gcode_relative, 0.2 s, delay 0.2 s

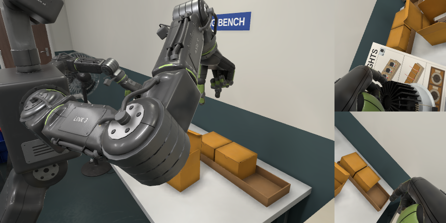R 422 -318 431, 0 0 -100, 97 26 0, 39, tips 15 9 124, 15 84 125, 6 44 74, -10 40 66, -22 39 60. L 439 225 251, 15 20 -97, -76 65 2, 50, tips 15 -2 125, 15 -89 126, 6 -45 63, -10 -43 56, -22 -42 51. Base. Camera 20 -754 613, 48 80 -36, 85 -53 -3

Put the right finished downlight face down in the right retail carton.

T1 G91 G1 X0.0 Y-0.4 Z-0.1 A0.0 B0.0 C0.0 S39.0
T2 G91 G1 X-7.3 Y-37.0 Z-1.1 A0.0 B0.0 C0.0 S34.5
